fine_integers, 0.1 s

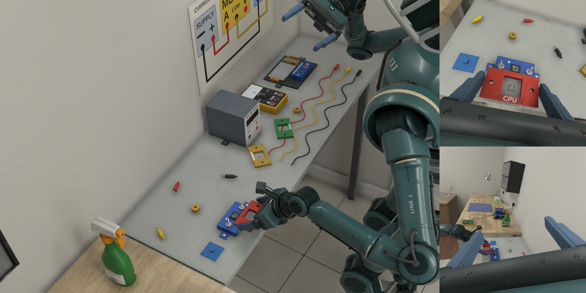R 372 44 457, 35 94 -7, 87 -29 40, 110. L 374 382 75, 75 -7 -66, -8 -100 1, 95. Base. Camera -97 1224 1214, 40 -62 -67, -87 -48 -9
37233,4387,45676,-13541,-14396,-16973,11000,37371,38179,7502,28201,-1000,12798,9529,0,0,0

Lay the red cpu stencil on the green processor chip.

37213,4382,45686,-13536,-14396,-16977,11000,37980,38081,7515,28200,-1002,12803,8583,-1,-4,0
